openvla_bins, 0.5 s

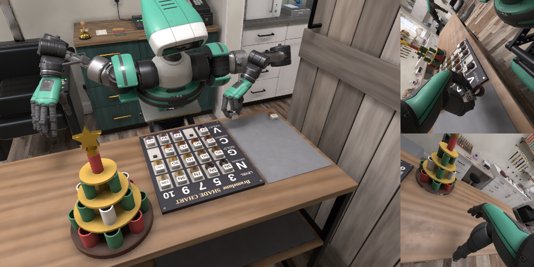R -436 -36 855, 0 81 59, -4 59 -81, 96, tips 15 -12 123, 21 106 124, 4 106 125, -13 107 122, -28 104 102. L 129 -79 1071, 8 88 46, 90 -26 35, 24, tips 15 -27 124, 24 -66 126, 7 -66 125, -10 -41 57, -22 -41 52. Base. Camera 1503, 0 -80 -60

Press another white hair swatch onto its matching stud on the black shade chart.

128 128 128 128 128 128 255 128 128 128 128 128 128 128 128 128 128 128 128 128 128 128 43 150 100 127 138 135 24 128 128 128 128 128 128 128 128 128 128 127 128 128 128 128 128 128 128
